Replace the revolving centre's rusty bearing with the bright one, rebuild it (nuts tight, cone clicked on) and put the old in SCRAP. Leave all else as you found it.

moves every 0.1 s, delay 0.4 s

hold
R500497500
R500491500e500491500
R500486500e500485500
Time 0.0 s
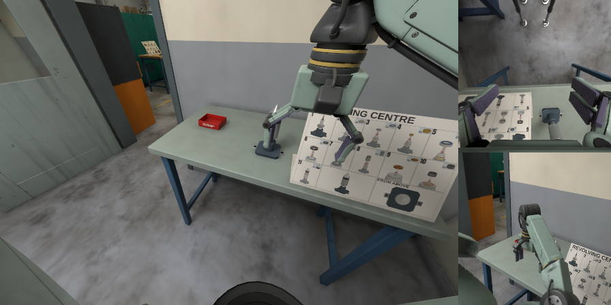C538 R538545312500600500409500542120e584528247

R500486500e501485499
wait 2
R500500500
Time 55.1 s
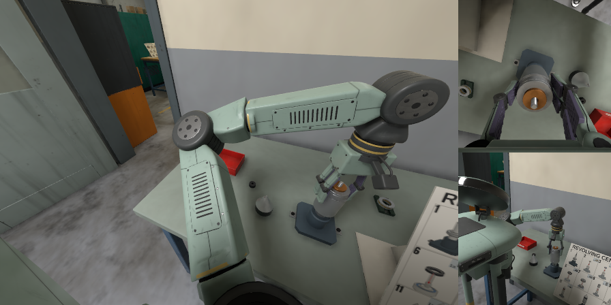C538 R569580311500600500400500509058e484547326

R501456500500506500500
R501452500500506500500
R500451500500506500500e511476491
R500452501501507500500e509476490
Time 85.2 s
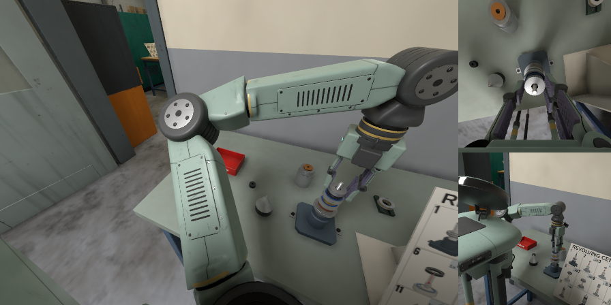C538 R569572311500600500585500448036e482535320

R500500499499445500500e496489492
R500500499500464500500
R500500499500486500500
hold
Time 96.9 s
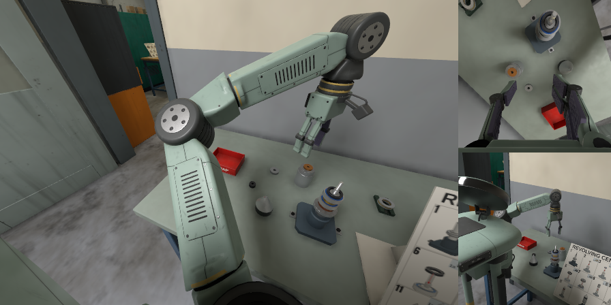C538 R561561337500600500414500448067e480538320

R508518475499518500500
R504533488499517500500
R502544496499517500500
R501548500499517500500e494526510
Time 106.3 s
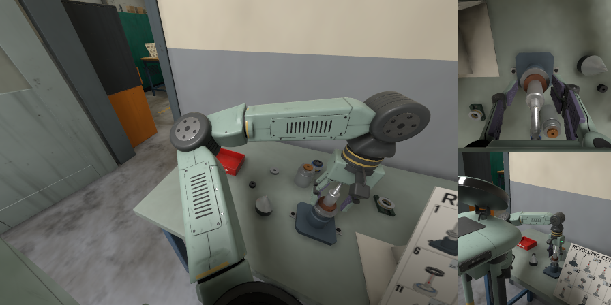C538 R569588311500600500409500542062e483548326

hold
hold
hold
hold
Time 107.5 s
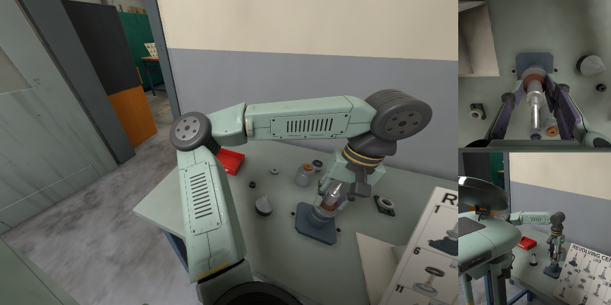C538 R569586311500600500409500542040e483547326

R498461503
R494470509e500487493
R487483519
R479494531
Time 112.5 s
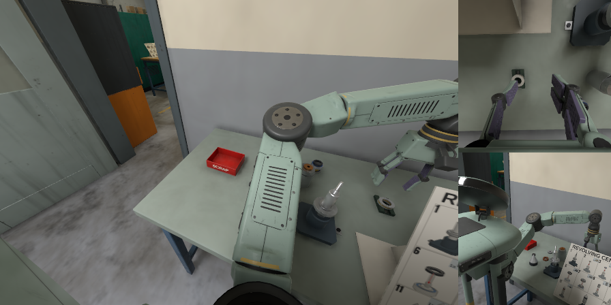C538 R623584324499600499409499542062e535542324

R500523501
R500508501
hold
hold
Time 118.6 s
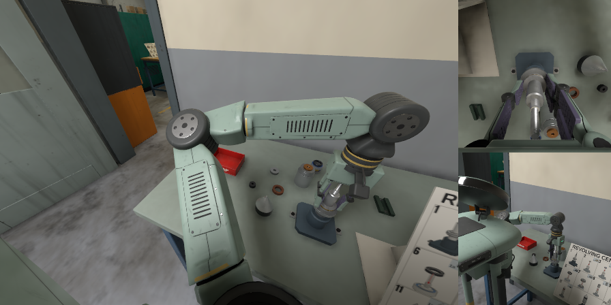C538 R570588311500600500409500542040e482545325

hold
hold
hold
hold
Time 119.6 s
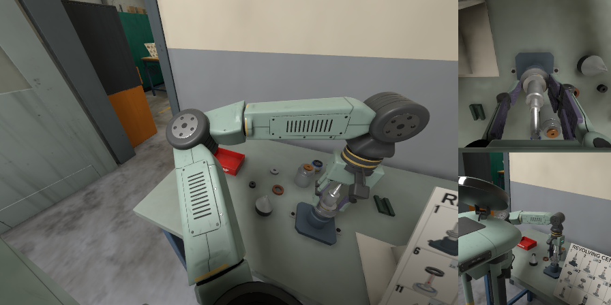C538 R569587311500600500409500542053e482544324

R503466507e510483493
R507477516
R513487530
R518496541
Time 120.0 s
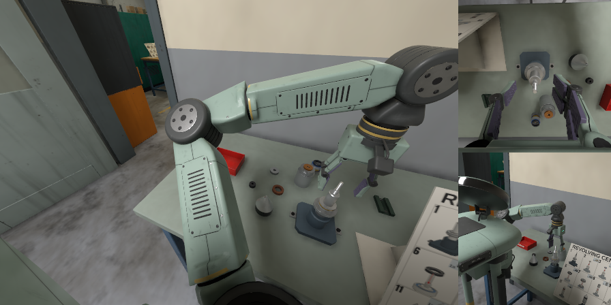C538 R569572311501600500409500542067e484538322

R521502547
R522505549
R522509549
R521512549501500500500
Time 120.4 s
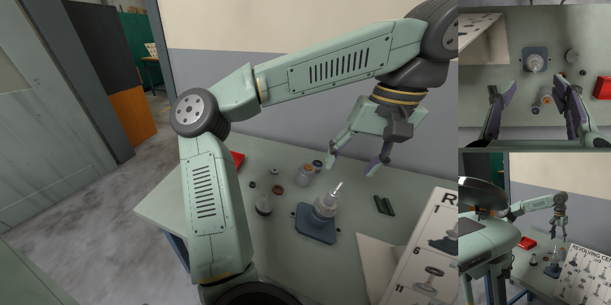C538 R572558318500600500409500542067e489533321

R521516549e527507506
R521519547
R519525543
R518532541
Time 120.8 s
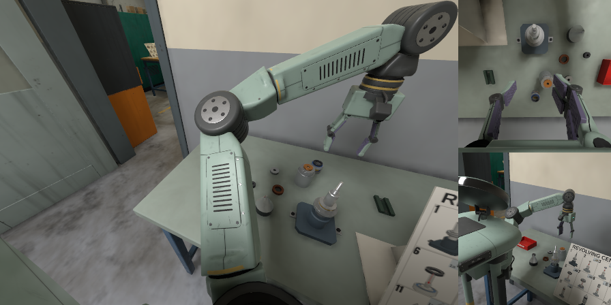C538 R581560337500600499409500542067e500536324

R516539535
R513544529
R509549521
R506551514
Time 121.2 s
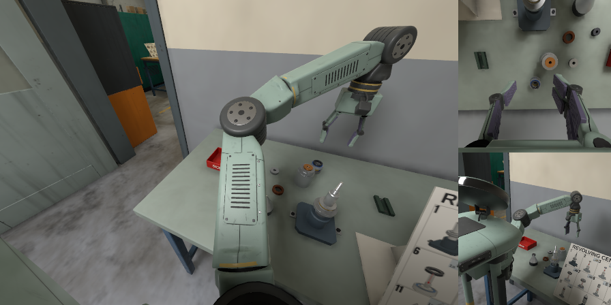C538 R588566354500600499409500542067e511540327

R503545507
R501536503
R500519500
R500506499
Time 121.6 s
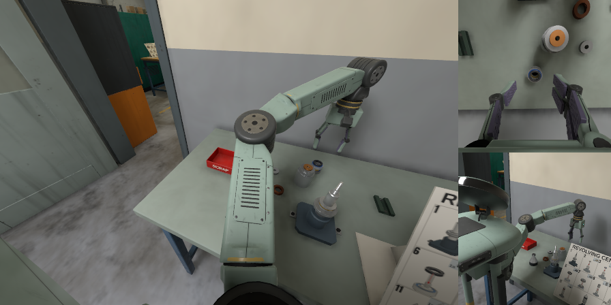C538 R594582367500600499409500542067e517549330

hold
hold
R500510501500500500495
R500519501
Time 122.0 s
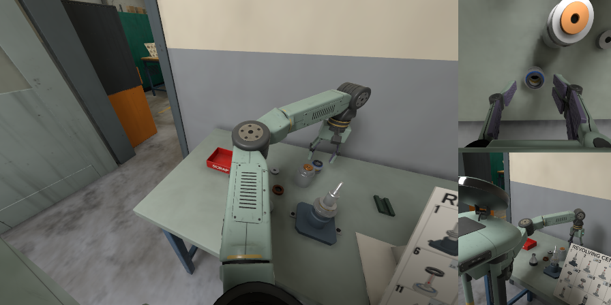C538 R595599370500600500409500542067e515556332

R500524500
R500523500
R500522500
R500520500
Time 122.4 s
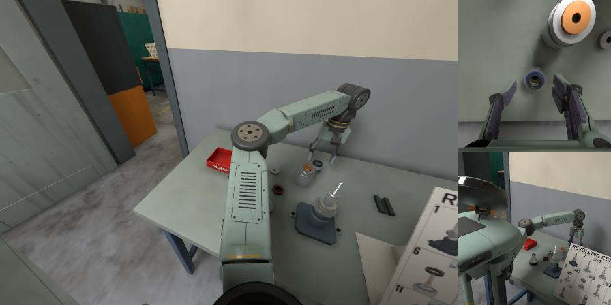C538 R596600370500600500409500542067e515557333

R500513500
hold
hold
hold
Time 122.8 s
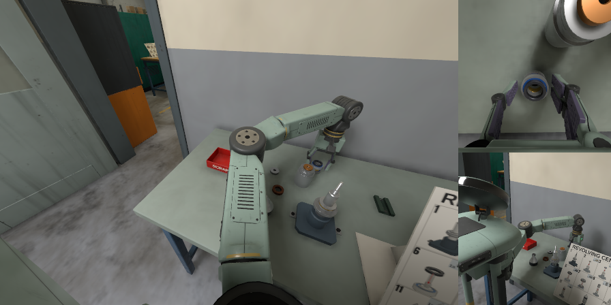C538 R595610370500600500409500542062e514562334

hold
R500500500500500500472
hold
hold
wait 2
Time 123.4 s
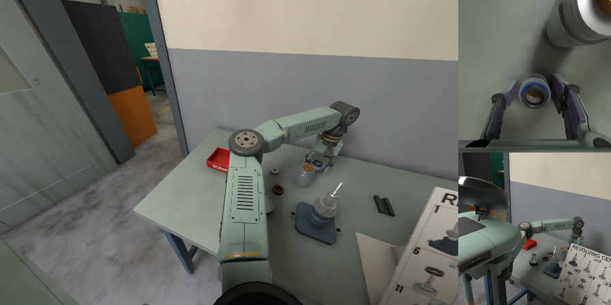C538 R595613370500600500409500542062e513563334

hold
hold
hold
R500498500
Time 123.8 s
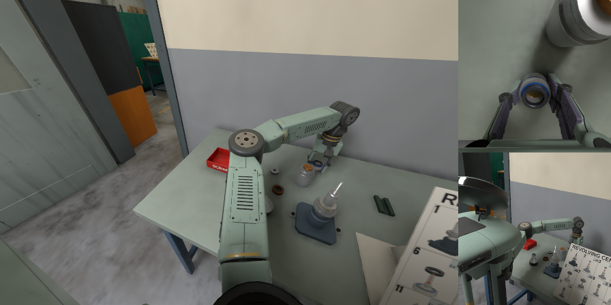C538 R595613370500600500409500542046e513563334

R500486500500498500500
R500470499500497500500
R499455497500496500500
R498448495500496500500
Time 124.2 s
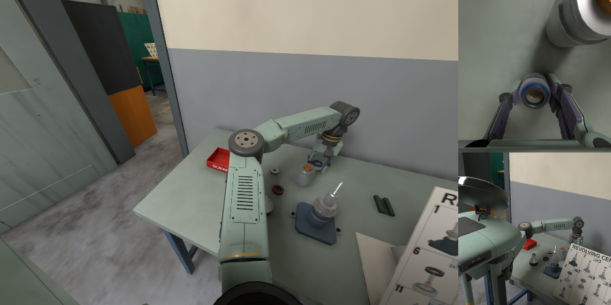C538 R595613370500600500409500542046e513563334

R496447492500496500500
R494447487500496500500
R491450481500496500500
R489452476500497500500
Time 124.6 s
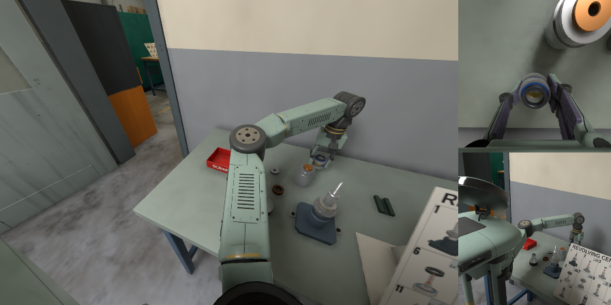C538 R595603369500600500408500539046e514558333

R487458470500497501500
R485462465499496501500
R482468460499496500500
R480474457499496500500
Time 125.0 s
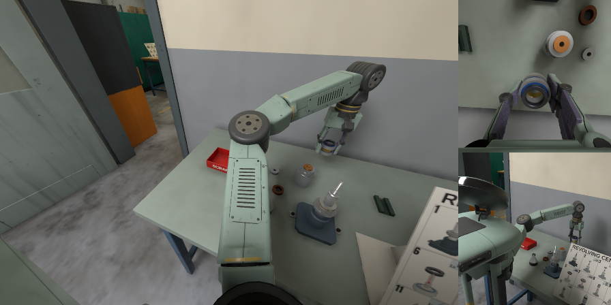C538 R593581364500600500406500533045e513547330

R479480454499496500500
R479484452499496501500
R479489452499496501500e474488489
R479493452499497500500e474490489
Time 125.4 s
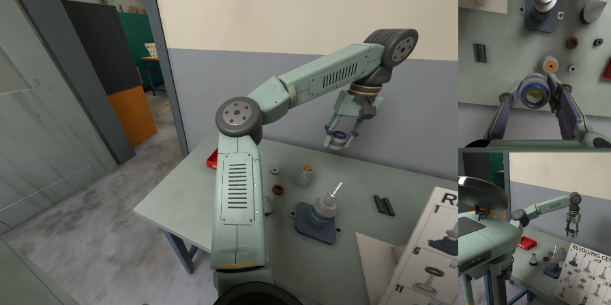C538 R587565350500600500404500529045e506538326

R478497451499496500500e474492489
R480501455e478495491
R485509466498498501500
R491514480
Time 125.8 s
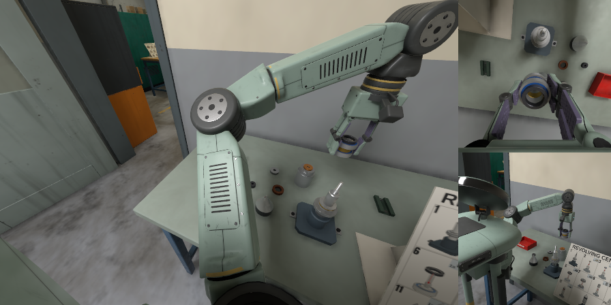C538 R578559331500600501403500523045e496533322

R496511492
hold
hold
hold
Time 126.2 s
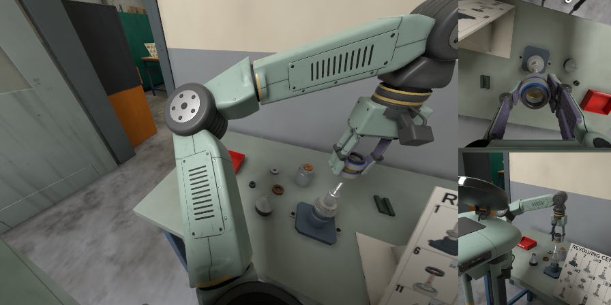C538 R571558314500600501402500520046e486531318

R501511500
R501522500
R500528500
R500526500
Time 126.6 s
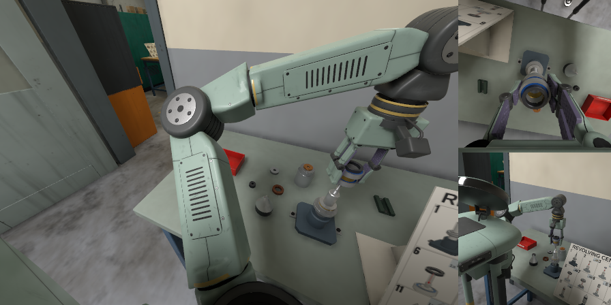C538 R569562311500600499402500519045e485532319

R500523499
R500520499
R500522500
R500525500e495508503
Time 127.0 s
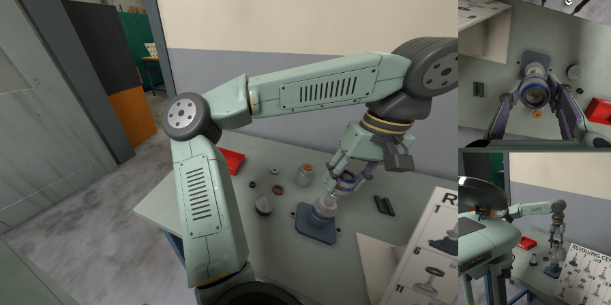C538 R569569311500600500402500519046e484535320

R500520500
R500513500
R500506500
hold
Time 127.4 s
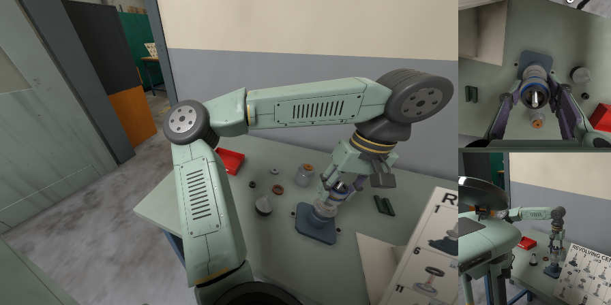C538 R569581311499600500402500519045e483539322

hold
R500501500500500500511
hold
hold
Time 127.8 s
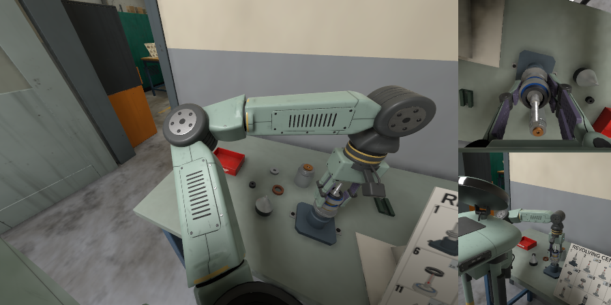C538 R569586311500600499402500519045e482541323

hold
hold
hold
R500488500501494500500
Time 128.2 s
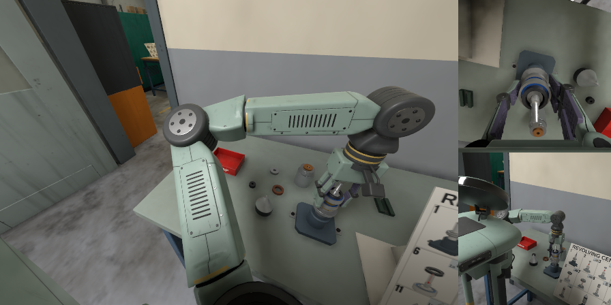C538 R569586311500600499402500519056e482542323

R500475500501487500500
R500465500500485500500e503482491
R500462500499485500500e507491497
R500461500500485500500e508490497
R500462501500485500500e506484492
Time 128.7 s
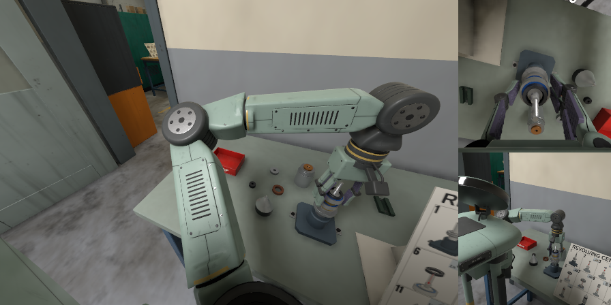C538 R569584311500600500401500516057e482540322

R498468507500485500500
R495477516500485500500
R489489532500485500500
R485497544500485500500
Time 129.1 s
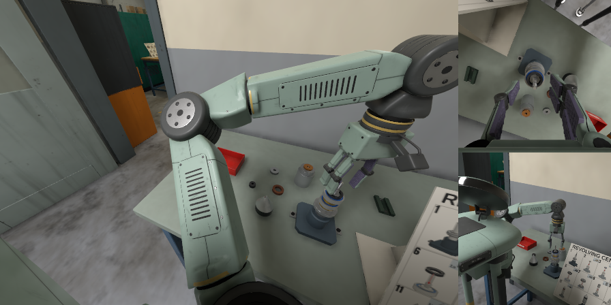C538 R569567311500600500400500491057e483535320

R483503551500485500500
R483508552500485501500
R483513550501485500500
R483517550501485500500
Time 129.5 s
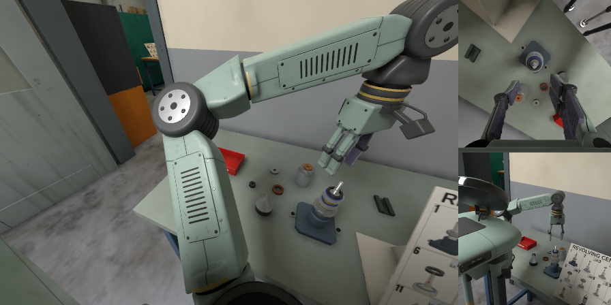C538 R566558321500600500405500470057e483530316

R483523548501485500500e493509503
R485529544501486500500
R487536540501485500500
R489542535501485500500
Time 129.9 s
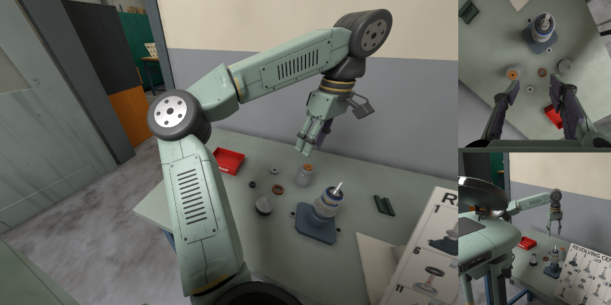C538 R559562342500600499414500450057e479533317

R492547527501485500500
R493551520501485500500
R496553513501485500500
R497553509500486500500
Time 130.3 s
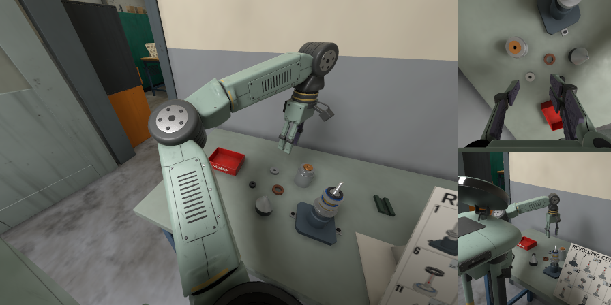C538 R554573357500600499425500434057e477538319

R499546504500491500500
R499535501
R500519500
hold
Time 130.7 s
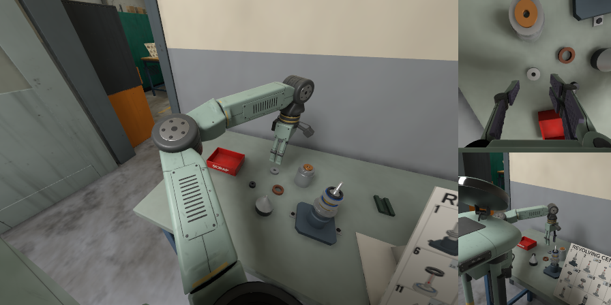C538 R551596367500600500443500418057e474547322

hold
hold
hold
R500510499500500500497
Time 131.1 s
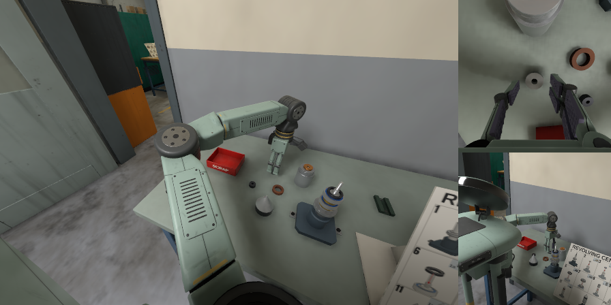C538 R550608368500600500447500415057e472553324

R500518499
R500515500
hold
hold
hold
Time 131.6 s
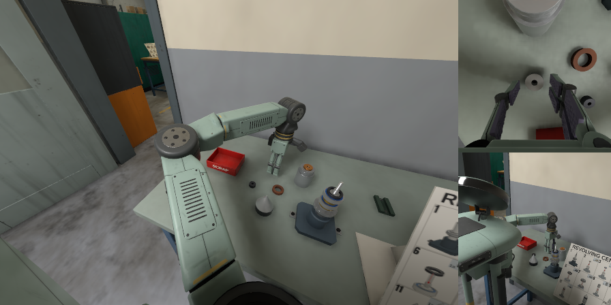C538 R551611368500600500447500415054e472554324

hold
hold
R500500500500500500471
hold
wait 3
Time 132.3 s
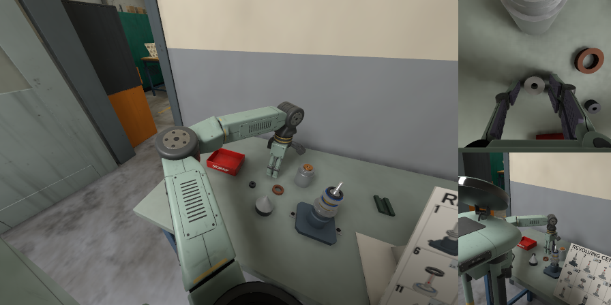C538 R551613368500600500447500415054e471556324

hold
hold
hold
hold
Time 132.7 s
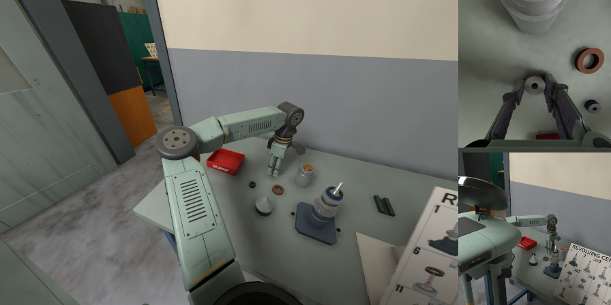C538 R551613368500600500447500415037e471556324

hold
R500492500500496500500
R501476500500489500500
R501459499500483500500
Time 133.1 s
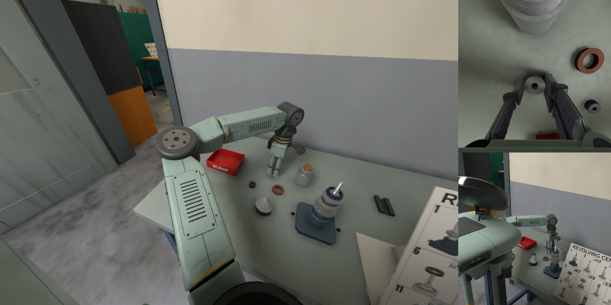C538 R551613368500600500447500415037e471556324

R501449496500481500500
R502443492500480500500
R504443487500481500500
R507445481500481500500e508478493
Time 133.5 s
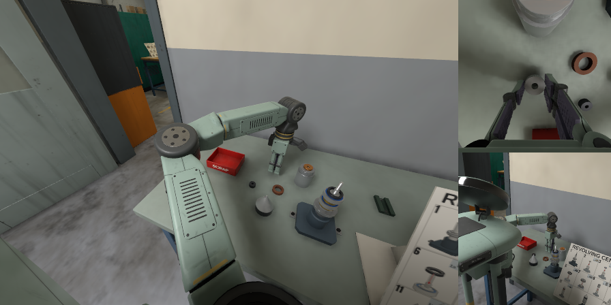C538 R551609368500600500453500412036e472553324

R509449474500481500500e508480493
R511455468500480500500e507479491
R513459461500480501500e507484493
R515466455499481501500e507487495
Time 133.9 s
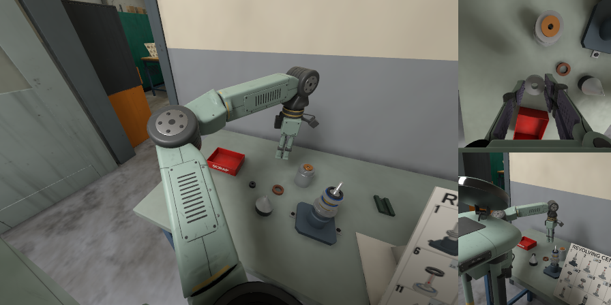C538 R552584364500600500482500402036e474541320

R517474451499481500500e507492498
R517481448499481500500e507492497
R518487447499481500500e509496500
R518492446499481500500e511499504
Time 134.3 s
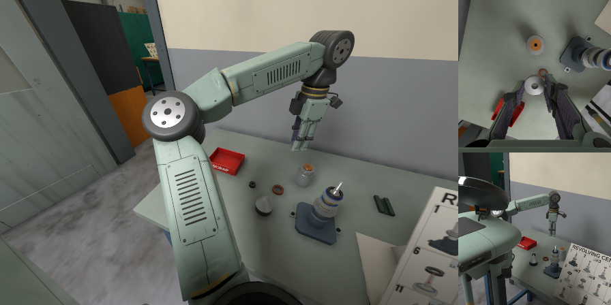C538 R557566350500600501510501401036e477533317

R518497446499480500500e512498504
R515504454499480500500e510497502
R510513469499481500500e506502504
R506514484499485499500e503507506
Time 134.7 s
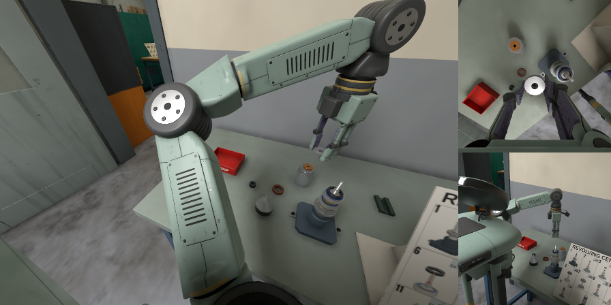C538 R564558328500600501537501407036e480530315

R503509494
hold
R500500500500500500500
hold
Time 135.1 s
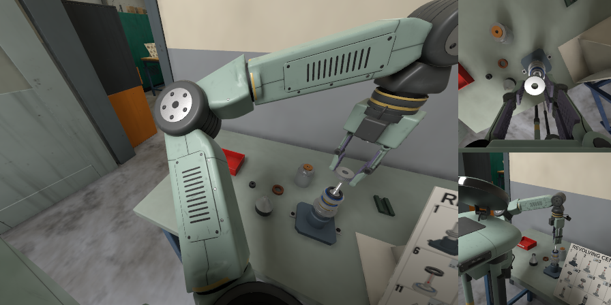C538 R569561312500600501561501421036e484529316

R500506501
R500515500
R499520500
R499518500
R500514500
